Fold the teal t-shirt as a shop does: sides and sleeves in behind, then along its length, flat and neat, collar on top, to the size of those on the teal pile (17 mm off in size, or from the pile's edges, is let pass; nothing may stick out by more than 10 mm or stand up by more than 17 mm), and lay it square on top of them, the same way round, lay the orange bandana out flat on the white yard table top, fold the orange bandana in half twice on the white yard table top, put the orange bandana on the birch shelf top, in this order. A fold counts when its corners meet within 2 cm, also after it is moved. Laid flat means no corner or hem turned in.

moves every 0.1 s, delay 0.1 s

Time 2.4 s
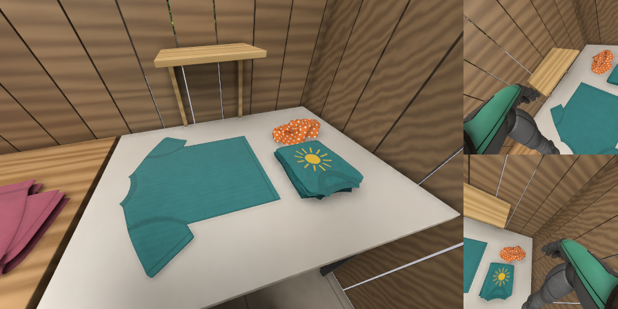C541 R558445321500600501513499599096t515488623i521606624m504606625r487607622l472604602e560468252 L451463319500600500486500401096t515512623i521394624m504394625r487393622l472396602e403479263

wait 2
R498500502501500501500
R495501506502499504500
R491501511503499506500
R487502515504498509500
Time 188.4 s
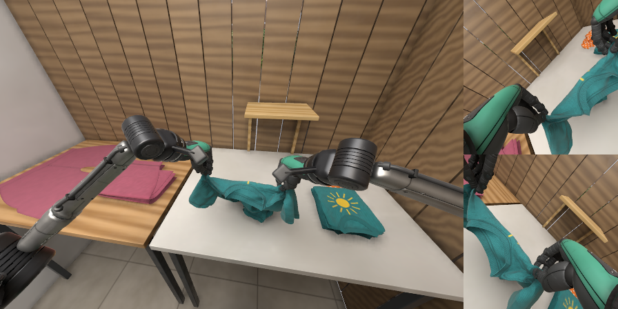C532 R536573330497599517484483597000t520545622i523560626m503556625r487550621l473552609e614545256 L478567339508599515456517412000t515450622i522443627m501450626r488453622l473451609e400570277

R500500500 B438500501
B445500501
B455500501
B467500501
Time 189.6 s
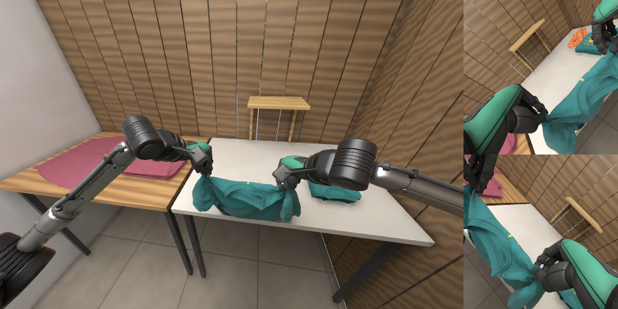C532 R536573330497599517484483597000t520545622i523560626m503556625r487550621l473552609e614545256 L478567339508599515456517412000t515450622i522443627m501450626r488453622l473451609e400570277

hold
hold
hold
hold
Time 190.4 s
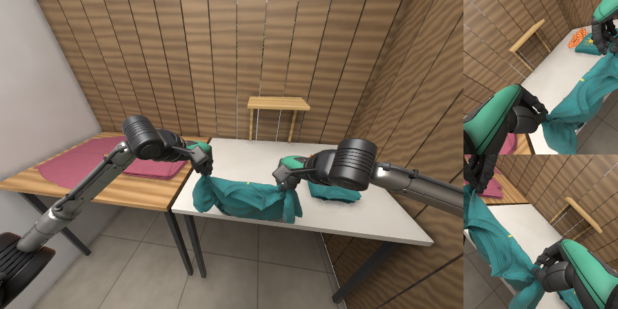C532 R536573330497599517484483597000t520545622i523560626m503556625r487550621l473552609e614545256 L478566339508599515456517412000t515450622i522443627m501450626r488453622l473451609e400570277

R500480494502500500500 L499479493502500499500
R499476492502500500500 L499476493
R499474492502500501500 L498475492502500499500
R499474492502500501500 L499474492502500499500
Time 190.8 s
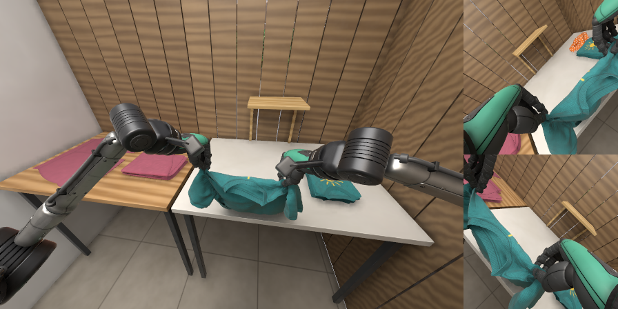C532 R536565328497598519484480597000t520545622i523560626m503556625r487550621l473552609e615543256 L478559337509598518456520412000t515450622i522443627m501450626r488453622l473451609e400567279

R499474492502500500500 L499474492502500499500
R499474491502500500500 L498473492502500499500
R499474491502500500500 L498473492502500499500
R500475492502500500500 L499475493
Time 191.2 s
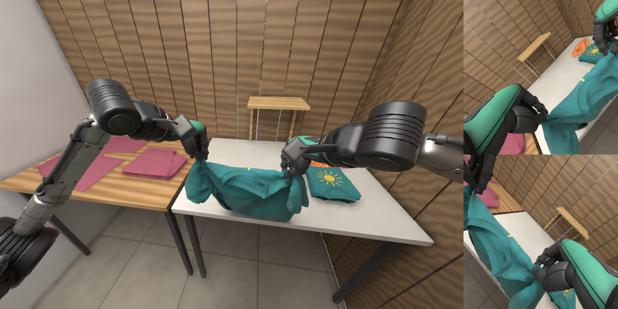C532 R535555325496597522484477596000t520545622i523560626m503556625r487550621l473552609e615539256 L477548333510597521456523413000t515450622i522443627m501450626r488453622l473451609e401564283

R499477492502500500500e501488500 L499477494501500499500
R500482494 L499482495501500499500
R500488496501500500500 L499487496
R500493498 L499494497501500500500
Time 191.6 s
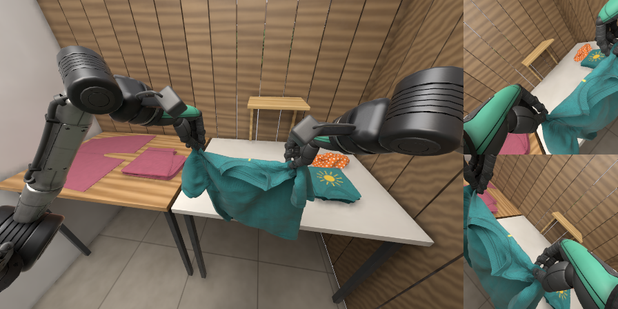C532 R535546322496597525484475595000t520545622i523560626m503556625r487550621l473552609e616535256 L477539331511597523456525414000t515450622i522443627m501450626r488453622l473451609e403560286

hold
hold
hold
hold
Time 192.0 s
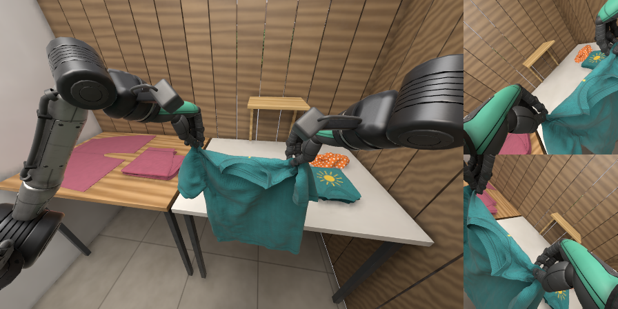C532 R535544321496597525484474595000t520545622i523560626m503556625r487550621l473552609e616535257 L476538330511597523456526414000t515450622i522443627m501450626r488453622l473451609e403559287

R500500500
R500501500 L500501500
R500505500 L500505500
R500511500 L500512500499500500500
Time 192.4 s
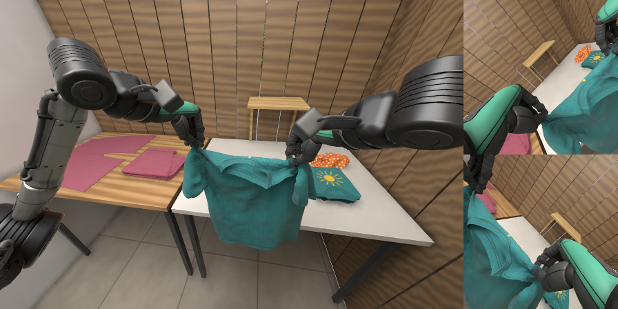C532 R535544321496597525484474595000t520545622i523560626m503556625r487550621l473552609e616535257 L476538330511597523456526414000t515450622i522443627m501450626r488453622l473451609e403559287

R500518500499501500500 L500519500
R500523500 L500525500498499501500
R500528500498501500500 L500530501
R500532501 L500534501498499501500
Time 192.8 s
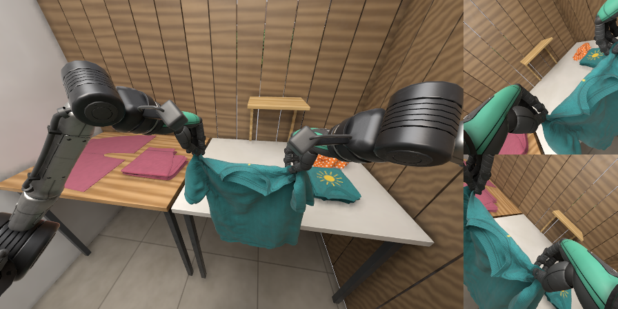C532 R535551321496597525485475596000t520545622i523560626m503556625r487550621l473552609e616537256 L477545331511597522457525413000t515450622i522443627m501450626r488453622l473451609e401563283

R501533501498501500500 L500536501498499501500
R500533501498501500500 L500537502498499501500
R500533501498501500500 L501537502498499501500
R500533502498501500500e500509497 L501536502498499501500
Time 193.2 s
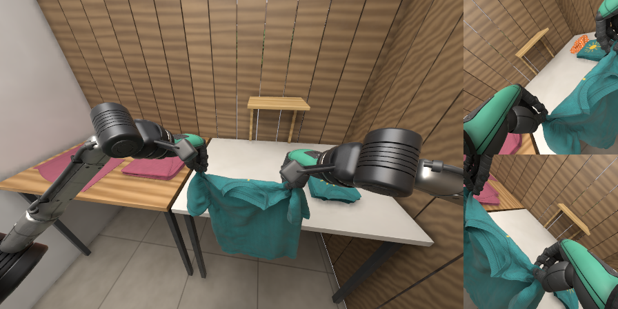C532 R536564322497598522486478597000t520545622i523560626m503556625r487550621l473552609e617543254 L477559331509598519458521412000t515450622i522443627m501450626r488453622l473451609e397568276

R501533502498501500500 L501536503498499501500
R501533503498501500500 L500537504498499501500
R501535504498501499500 L501538506
R500535505498501499500 L501537508499499501500
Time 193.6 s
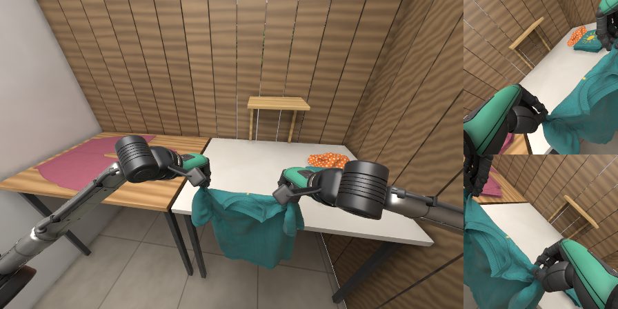C532 R536578323497598519488481597000t520545622i523560626m503556625r487550621l473552609e617547252 L477574332508598516458518411000t515450622i522443627m501450626r488453622l473451609e395572270

R500536506498500500500 L502536510498499501500
R501534507498500500500 L502534512498499501500
R502532509498501500500 L503532514498499501500
R501528511498501500500e495508505 L503529516497499502500
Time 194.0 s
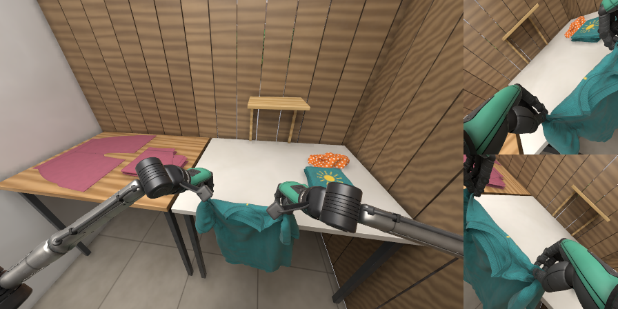C532 R536592325498599516488484598000t520545622i523560626m503556625r487550621l473552609e615553252 L477589336506599514459515410000t515450622i522443627m501450626r488453622l473451609e396576266

R501525514496501500500e493505509 L503526520495498502500
R503522519494501499500 L504524525494498502500
R504520526493502499500 L505522530494498503500
R505518531492502499500t500530483 L506520534494499503500
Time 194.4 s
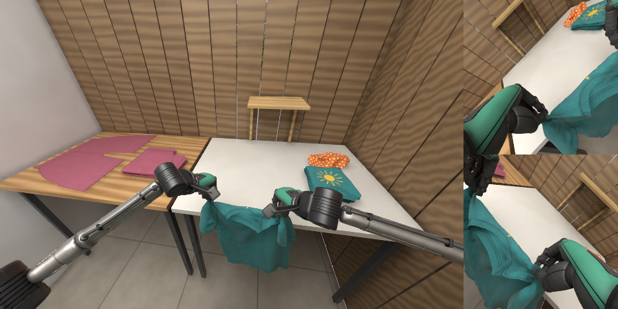C532 R537603331499599510490490599000t520545622i523560626m503556625r487550621l473552609e612555255 L479600344504600507461508408000t515450622i522443627m502451626r488453622l473451609e402579270

R505513534492502499500m502489495 L506516535493499503500
R505509534492501499500i497476490 L506513536493498503500
R505505534493501499500m502488495 L506509535494498503500
R505503532493502500500m501488494l500499500 L505507534494498503500
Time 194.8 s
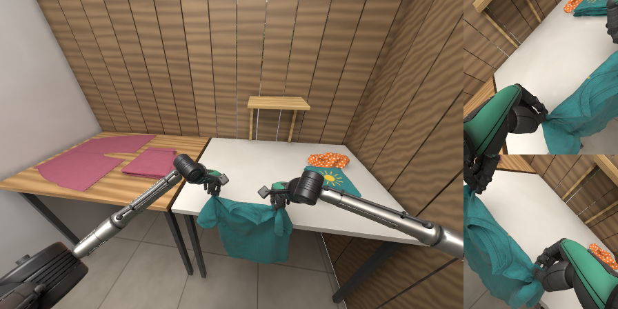C532 R539609343500600498492502600000t520545622i522560626m504556625r487550621l473552609e605557263 L481608358499600497462497407000t515450622i522443627m501450626r488453622l473451609e413580279

R505502529494502500500t501531482i499475489r500499500 L504504532495499503500
R504501525494501499500m501488494e482494517 L504503528496499502500
R503500519496501499500e486494514 L504501521497499501500
R502499513498501500500 L502500513498499501500
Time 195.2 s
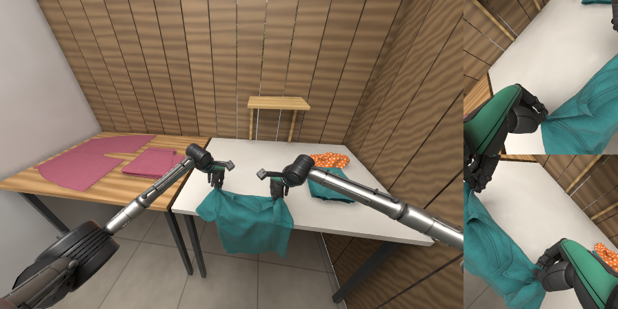C532 R540610355500599488494512599000t519544622i520560626m503555625r487550621l472551609e597556271 L483610370496599489464488408000t515450622i522443627m501450626r488453622l473451609e424576288

R501501506499500500500 L501499506
L500498502
hold
R500499499
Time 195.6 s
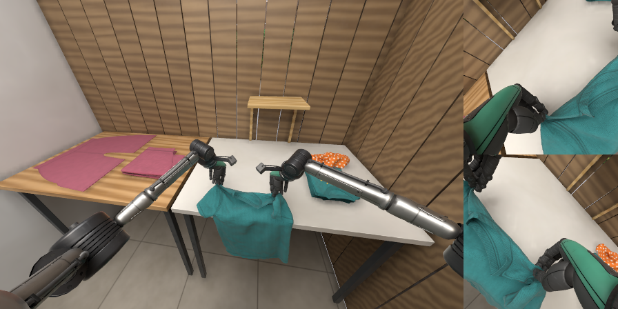C532 R541610359501599486494514599000t519544622i519560626m504555626r487549621l472551609e594555274 L484610374495599487465486408000t515449622i522443627m501450626r488453622l473451609e427574291

hold
hold
hold
hold
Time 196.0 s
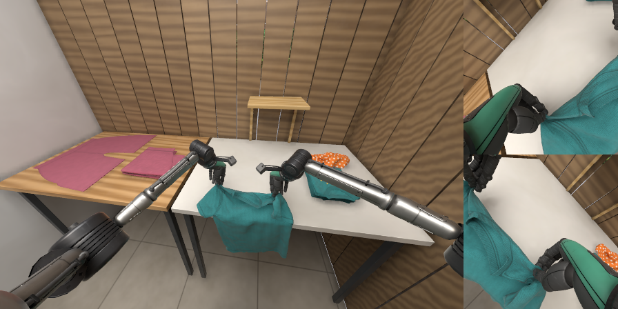C532 R541610358501599486494514599000t519544622i519560626m504555626r487549621l472551609e595555274 L483610374495599487465486407000t515449622i522443627m501450626r488453622l473451609e427574290

hold
hold
hold
hold
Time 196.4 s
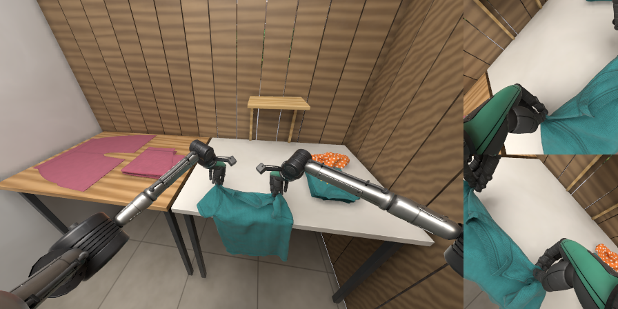C532 R541610358501599486494514599000t519544622i519560626m504555626r487549621l472551609e595555274 L483610374495599487465486407000t515449622i522443627m501450626r488453622l473451609e427574291

hold
hold
hold
hold
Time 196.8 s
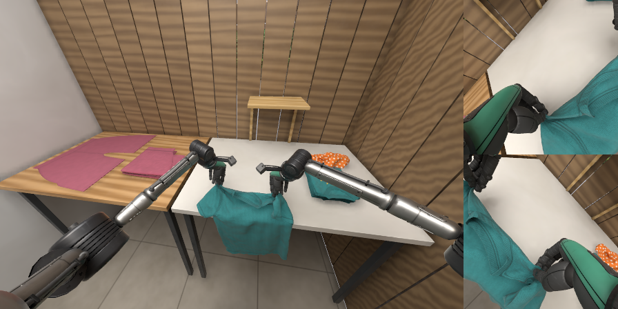C532 R541610358501599486494514599000t519544622i519560626m504555626r487549621l472551609e595555274 L483610374495599487465486407000t515449622i522443627m501450626r488453622l473451609e427574290

hold
hold
hold
hold
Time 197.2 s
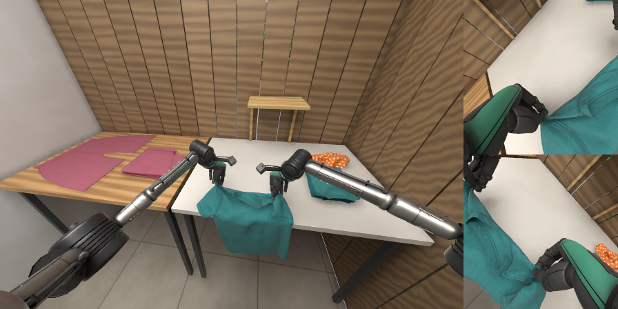C532 R541610358501599486494514599000t519544622i519560626m504555626r487549621l472551609e595555274 L483610374495599487465486407000t515449622i522443627m501450626r488453622l473451609e427574290

Lt505471482i497528487
hold
hold
hold
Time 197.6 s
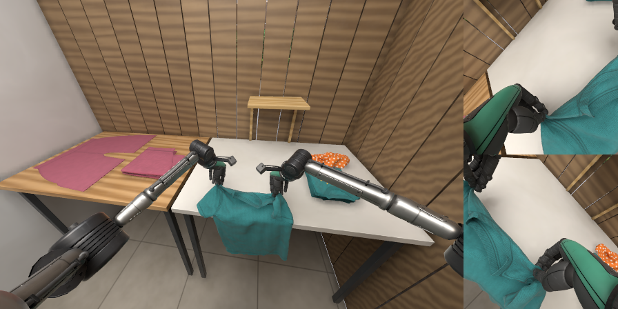C532 R541610358501599486494514599000t519544622i519560626m504555626r487549621l472551609e595555274 L483610374495599487465486407000t515449621i522443627m501450626r488453622l473451609e427574290

hold
Lm504513493
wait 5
B503500500
B508500500
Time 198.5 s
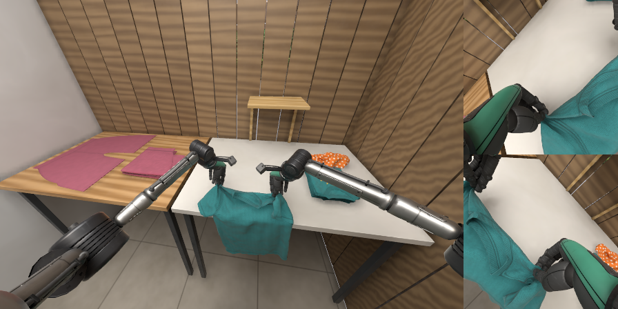C532 R541610358501599486494514599000t519544622i519560626m504555626r487549621l472551609e595555274 L483610374495599487465486407000t516447621i523443627m502451627r488453622l473451609e427574290

B513500500
B517500500
B521500500
B526500500
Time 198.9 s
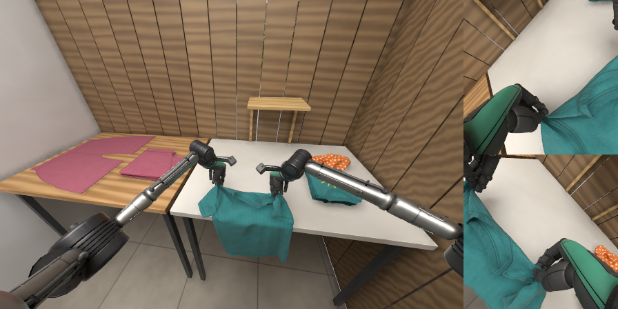C532 R541610358501599486494514599000t519544622i519560626m504555626r487549621l472551609e595555274 L483610374495599487465486407000t516447621i523443627m501451627r488453622l473451609e427574291

B529500500
B532500500
B535500500
B538500500
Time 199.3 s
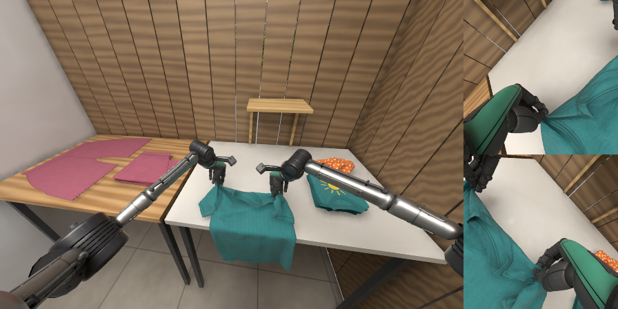C532 R541610358501599486494514599000t519544622i519560626m504555626r487549621l472551609e595555274 L483610374495599487465486407000t516447621i523443627m501451627r488453622l473451609e427574291

B539500501
B540500501
B541500500
B542500500
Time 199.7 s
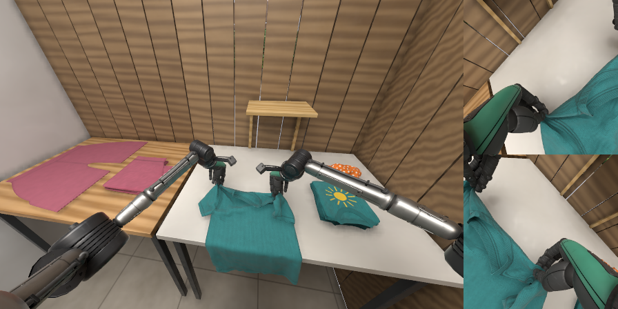C532 R541610358501599486494514599000t519544622i519560626m504555626r487549621l472551609e595555274 L483610374495599487465486407000t516447621i523443627m501451627r488453622l473451609e427574290

B542500500
B542500500
B541500500
B539500500
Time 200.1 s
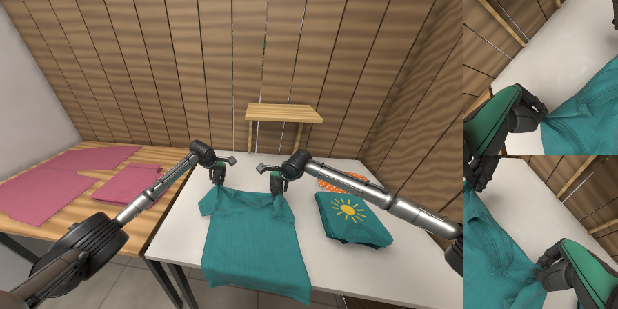C532 R541610358501599486494514599000t519544622i519560626m504555626r487549621l472551609e595555274 L483610374495599487465486407000t516447621i523443627m501451627r488453622l473451609e427574290

B536500500
B534500500
L500499499 B531500501
B528500501
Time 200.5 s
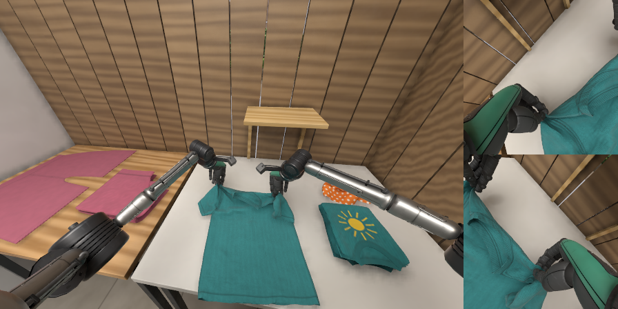C532 R541610358501599486494514599000t519544622i519560626m504555626r487549621l472551609e595555273 L483610374495599487465486407000t516447621i523443627m501451627r488453622l473451609e427574290

B524500500
B520500500
B515500500
B511500500
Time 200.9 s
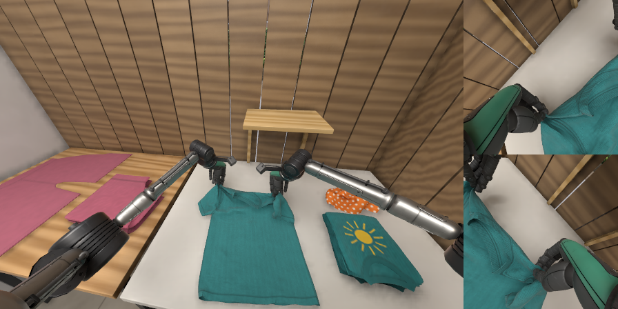C532 R541610358501599486494514599000t519544622i519560626m504555626r487549621l472551609e595555273 L483610374495599487465486407000t516447621i523443627m501451627r488453622l473451609e427574290

B507500500
hold
hold
hold
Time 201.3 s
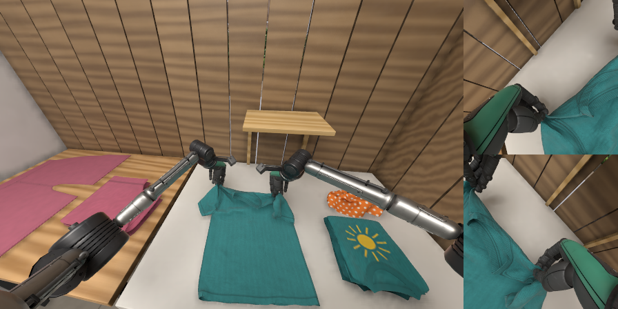C532 R541610358501599486494514599000t519544622i519560626m504555626r487549621l472551609e595555273 L483610374495599487465486407000t516447621i523443627m501451627r488453622l473451609e427574290

hold
hold
hold
R500502501499500500500 L501501503499500500500
